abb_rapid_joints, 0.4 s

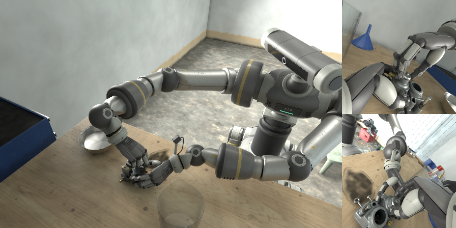R joints -42 126 74 51 138 -95 -93, 715 -391 80, 0 4 -100, -4 100 4, 20, tips 13 22 104, 20 55 105, 5 55 105, -8 35 50, -18 34 45. L joints 107 -19 -88 58 9 -35 147, 712 -396 42, 10 -93 -34, -99 -11 -1, 55, tips 13 -12 103, 18 -79 105, 3 -80 104, -10 -69 101, -23 -72 92. Torso joints 121. Camera 1094 -88 669, -70 -35 -62, -46 89 2
T_ROB_R: MoveAbsJ [-42.3,126.3,74.3,51.1,138.3,-95.4,-93.4], vmax, fine, tool0;
T_ROB_R: g_MoveTo 19.9;
T_ROB_R: Set_thumb [13.2,22.3,104.4];
T_ROB_R: Set_index [19.6,54.7,105.5];
T_ROB_R: Set_middle [5.1,54.8,104.6];
T_ROB_R: Set_ring [-8.3,35.4,49.5];
T_ROB_R: Set_little [-18.3,33.8,45.1];
T_ROB_L: MoveAbsJ [107.5,-19.5,-88.0,58.3,8.6,-35.0,147.3], vmax, fine, tool0;
T_ROB_L: g_MoveTo 54.6;
T_ROB_L: Set_thumb [13.0,-12.4,103.5];
T_ROB_L: Set_index [17.9,-79.2,104.6];
T_ROB_L: Set_middle [3.5,-80.0,104.4];
T_ROB_L: Set_ring [-10.4,-69.4,101.4];
T_ROB_L: Set_little [-22.7,-71.9,91.7];
Set_torso [120.7];

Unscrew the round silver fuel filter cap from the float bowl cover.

T_ROB_R: MoveAbsJ [-37.5,117.7,71.5,66.3,134.7,-78.2,-71.2], vmax, fine, tool0;
T_ROB_R: g_MoveTo 22.9;
T_ROB_R: Set_thumb [13.2,22.1,104.1];
T_ROB_R: Set_index [19.7,56.4,104.9];
T_ROB_R: Set_middle [5.0,57.5,104.7];
T_ROB_R: Set_ring [-8.3,35.5,49.4];
T_ROB_R: Set_little [-17.9,33.8,45.9];
T_ROB_L: MoveAbsJ [107.4,-19.4,-87.8,58.5,8.7,-35.1,147.3], vmax, fine, tool0;
T_ROB_L: g_MoveTo 39.9;
T_ROB_L: Set_thumb [17.9,-53.6,90.4];
T_ROB_L: Set_index [17.0,-47.8,101.0];
T_ROB_L: Set_middle [3.8,-60.7,101.5];
T_ROB_L: Set_ring [-10.2,-65.6,101.2];
T_ROB_L: Set_little [-22.8,-71.9,91.7];
